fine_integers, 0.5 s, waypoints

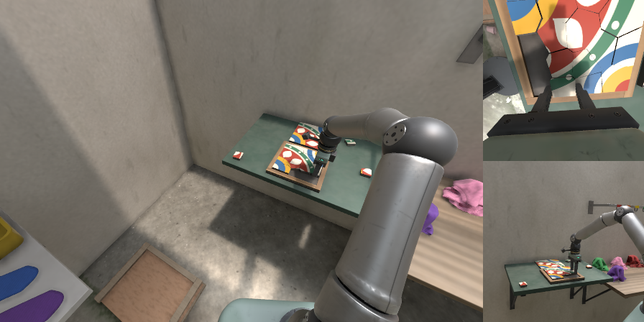R 619 -143 41, 0 1 -100, 90 -44 0, 47. Camera 14 154 666, 72 4 -70, 5 -100 0
61881,-14338,4087,-26567,-16576,-184,4711

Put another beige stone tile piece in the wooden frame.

61886,-14346,4189,-26571,-16578,-181,6211
